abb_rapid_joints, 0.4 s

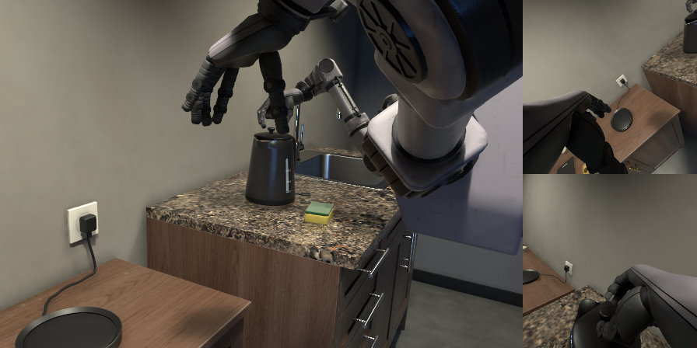R joints 54 35 86 74 -98 -1, 611 -354 232, 0 46 -89, 87 43 23, 35, tips 15 22 124, 23 73 125, 5 71 125, -11 40 66, -27 38 60. L joints 45 118 136 -64 76 -139, 251 286 334, 0 0 -100, -100 0 0, 96, tips 15 12 123, 26 -105 124, 5 -106 125, -16 -106 122, -40 -102 103. Torso joints 725. Base. Camera -101 775 408, 53 -81 -24, -83 -56 5
T_ROB_R: MoveAbsJ [54.1,35.4,86.5,74.3,-98.0,-1.4], vmax, fine, tool0;
T_ROB_R: g_MoveTo 35.1;
T_ROB_R: Set_thumb [15.2,21.7,123.9];
T_ROB_R: Set_index [22.8,72.6,125.5];
T_ROB_R: Set_middle [5.0,70.9,125.1];
T_ROB_R: Set_ring [-11.3,40.4,66.2];
T_ROB_R: Set_little [-27.0,37.6,59.7];
T_ROB_L: MoveAbsJ [45.3,118.1,136.2,-63.9,76.3,-139.1], vmax, fine, tool0;
T_ROB_L: g_MoveTo 96.0;
T_ROB_L: Set_thumb [15.0,12.0,123.1];
T_ROB_L: Set_index [25.9,-105.4,124.4];
T_ROB_L: Set_middle [5.0,-106.2,125.3];
T_ROB_L: Set_ring [-16.1,-106.4,121.7];
T_ROB_L: Set_little [-39.7,-102.0,103.2];
Set_torso [724.9];
Set_base [0.0,0.0,0.0];

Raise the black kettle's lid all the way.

T_ROB_R: MoveAbsJ [53.0,35.2,87.1,74.1,-97.4,-1.4], vmax, fine, tool0;
T_ROB_R: g_MoveTo 23.2;
T_ROB_R: Set_thumb [15.2,26.1,123.9];
T_ROB_R: Set_index [22.4,63.8,125.3];
T_ROB_R: Set_middle [5.0,64.2,125.0];
T_ROB_R: Set_ring [-11.3,39.9,66.9];
T_ROB_R: Set_little [-27.0,37.4,60.0];
